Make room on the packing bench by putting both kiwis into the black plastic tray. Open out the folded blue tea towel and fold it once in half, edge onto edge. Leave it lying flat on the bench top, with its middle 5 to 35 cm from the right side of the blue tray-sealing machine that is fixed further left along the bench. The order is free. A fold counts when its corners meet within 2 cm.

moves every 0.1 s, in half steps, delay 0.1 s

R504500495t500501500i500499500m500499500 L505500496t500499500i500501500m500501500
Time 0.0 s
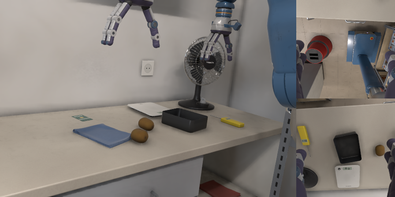C513 R564514530501600500421501439126t500425646i512574647m488574647e621446465 L487504437500600500579500561126t500575645i512426647m488426647e541435369

R486512488491514502500t500512500i500488500m500488500 L497514510500520500500t500488500i500512500m500512500
R464538477476538506500 L489544534500550500500i500512500m500512500
R449558474466552509500t500511499i500490499m500490499 L482566552500570500500t500489500i500511500m500511500
R446564476463556508500t500507499i500490499m500490499 L481572558500576500500t500493499i500511499m500511499
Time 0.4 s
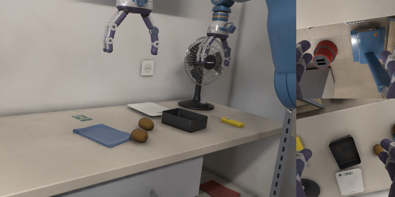C513 R557521526496599486409491460107t500437646i512562647m488562647e617451470 L485512443500600500594500533108t500563646i512438647m488438647e538437377

R446562473463556508500t500506500i500491500m500491500 L483570556500578500500t500494500i500511500m500511500
R449558466465556510500t500506500i500495500m500495500 L486568554503578500500t500494500i500511500m500511500
R452558464465558510500t500506500i500496500m500496500 L488566550503576500500t500494500i500512500m500512500
R450560465465558510500t500504501i500492500m500492500 L485566549503576500500t500493500i500511500m500511500
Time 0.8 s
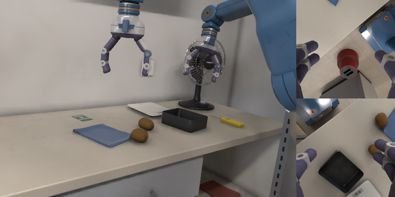C513 R545534520480592466402481506092t500445646i512554647m488554647e612460477 L481527456500600499597500475087t500556646i512451647m488451647e533443392

R448560469465556510500t500501500i500498500m500498500 L485568552503576500500t500492500i500505500m500505500
R448560469465556510500t500501500i500497500m500497500 L484568555501576502500t500491500i500504500m500504500
R450560468465558510500i500503500m500503500 L485568552500578500500t500491500
R450558468465556510500i500502500m500502500 L486566551502578499500t500499500i500505500m500505500
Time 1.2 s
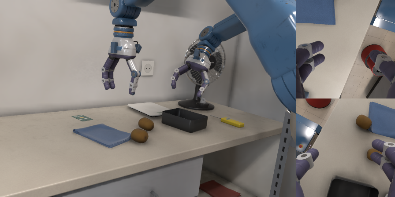C513 R534546515461581457413482545086t500446646i512550647m488550647e610464480 L477541467500600499573499432073t500547646i512458647m488458647e530451403

R450556465471548508500 L488564550504578505500t500488499i500513499m500513499
R454552467482534506500 L488558550505574514500t500497500i500503500m500503500
R458548469486524505500 L488554550506574518500t500484498i500508499m500508499
R458546469486520505500 L488552550506574518500t500503500i500493500m500493500
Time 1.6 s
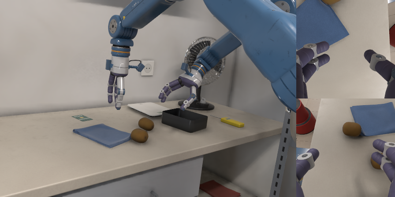C513 R522558509443571458433490573087t500447646i512551647m488551647e605470480 L474555479495600502524503403057t500539645i512465646m488465646e527462415

R458546472486520505500 L486552551506574518500t500504500
R458546472488520504500 L485554549506574518500
R458546469488522504500 L488558547505574519500
R460546468488522504500 L492558542505572516500
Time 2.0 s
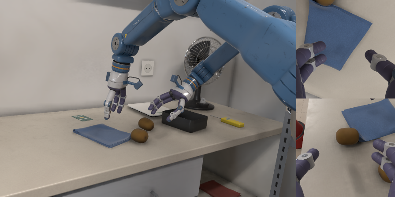C513 R512569504435565460445496583087t500447646i512552647m488552647e599478479 L470567492486598511468506406064t500541645i512460646m488460646e526472422

R472534474490516503500 L496542528504554512500
L501516507503524508500
hold
R507494492 L510498490500500500500
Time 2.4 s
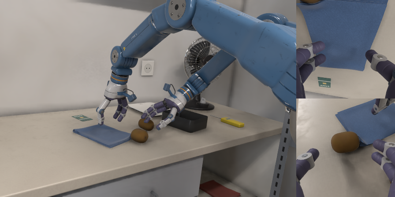C513 R506575501431562463453501588087t500447646i512552647m488552647e595484477 L468575498483597518439504421065t500542645i512459646m488459646e525480426

hold
L507506489
hold
hold
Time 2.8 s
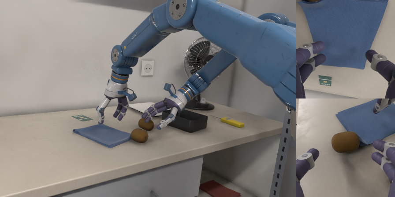C513 R507575501431562463453500588087t500447646i512552647m488552647e595484477 L468574499482597519439504421065t500542645i512459646m488459646e525480426

hold
R504494489
hold
hold
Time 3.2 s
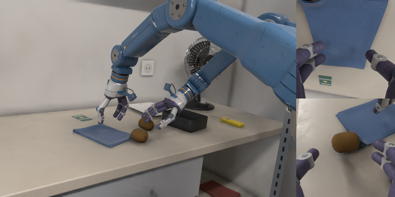C513 R507575501431562463453500588087t500447646i512552647m488552647e595484477 L468574499482597519439504421065t500542645i512459646m488459646e525480426

hold
L512540486
L512572483
L511574484
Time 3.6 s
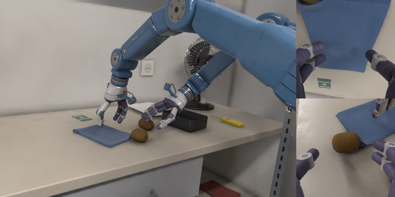C513 R507575501431562463453500588087t500447646i512552647m488552647e595484477 L468579498482597518439504421066t500542645i512459646m488459646e524482426

L510560487
L510540487
L513528485
L514526482
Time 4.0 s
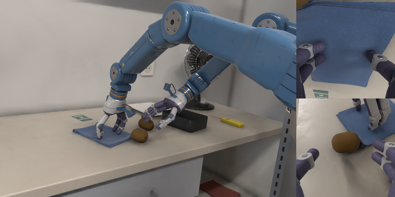C513 R507575501431562463453500588087t500447646i512552647m488552647e595484477 L468588499482596519440504420066t500542645i512459646m488459646e523488428

L514524482496500495500
hold
Li500499501
L512524480t500500501
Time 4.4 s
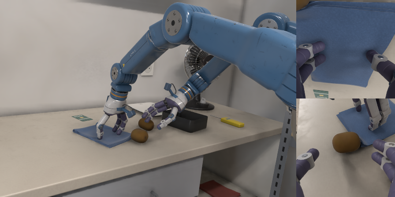C513 R507575501431562463453500588087t500447646i512552647m488552647e595484477 L468588499481596519440504420066t500542645i512459646m488459646e523489428

L510520477496492495500
L504518472495482494500
L496518462495474494500
L489518450495470494500
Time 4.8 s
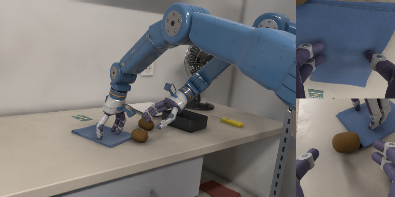C513 R507575501431562463453500588087t500447646i512552647m488552647e595484477 L466588498481597517447504416065t500540645i512458647m488459646e523489428

L484518444494470492500
L483518442494470492500t500503500i500502500
L486518445494474495500
L492518451495480494500t500504500
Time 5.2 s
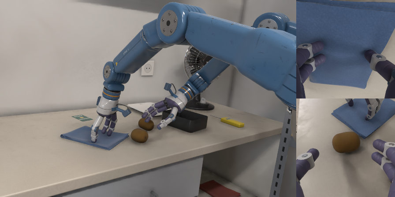C513 R507575501431562463453500588087t500447646i512552647m488552647e595484477 L461588490480597511466504406065t500540645i512458647m488459646e520489426

L497518460495488494500i500502500
L501518466t500504501i500502500
Li500502500
L513518477498498497500
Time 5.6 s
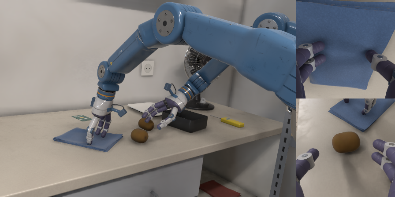C513 R507575501431562463453500588087t500447646i512552647m488552647e595484477 L457588486481598509473503404066t500542646i512459647m488459646e517490424

hold
hold
R481516482500494500500
R461534472500488500500 Lt500503500
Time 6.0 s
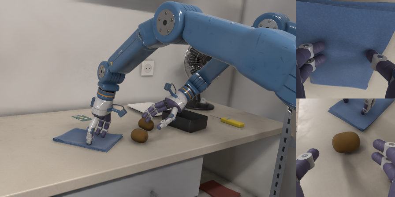C513 R505576500431562462452500588087t500447646i512552647m488552647e594486477 L458588486481598509473503404066t500542646i512459647m488459646e517489424

R457542467498486501500
R464534470498490501500
R475528471500494500500
R486522475
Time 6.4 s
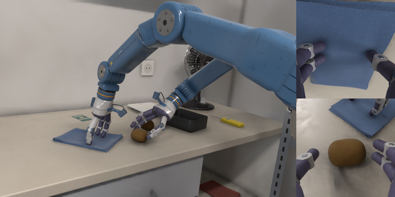C513 R497584495435562456445501583087t500447646i512552647m488552647e591500478 L458588486481598509473503404066t500543645i512460646m488459646e517489424

R495512481
R502500486498500501500 Li500499501
hold
R507496489 Lt500501501
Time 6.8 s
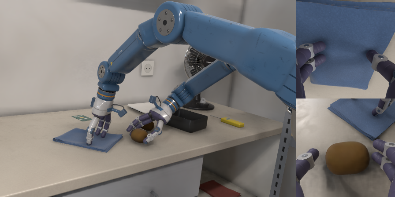C513 R495586494435562456445501583087t500447646i512552647m488552647e590502477 L458588486481598509473503404066t500543645i512460647m488459646e517489424

Rt500506500i500495500m500495500
Li500499500
Ri500495500m500495500
Ri500495500m500495500 Li500499500
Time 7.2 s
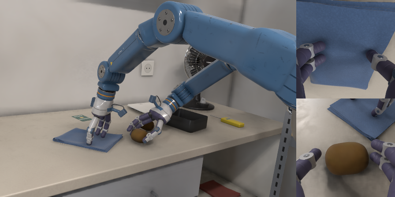C513 R495586494435562457445500583079t500452646i512548647m488548647e590502478 L458588486481598509473504404066t500542646i512460647m488459646e517489424

Ri500495500m500495500
Rt500501500i500495500m500495500 Li500499500
Rt500503500i500495500m500495500 Li500498500
Rt500503500i500495500m500495500
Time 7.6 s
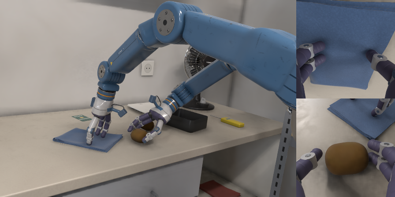C513 R495586494435562457445500584072t500453646i512542647m488543647e590502478 L458588486481598509473503404066t500542646i512459647m488459646e517489424

Rt500504500i500495500m500495500 Lt500501500
Rt500504500i500495500m500495500
Rt500505500i500495500m500495500
Rt500505500i500495500m500495500
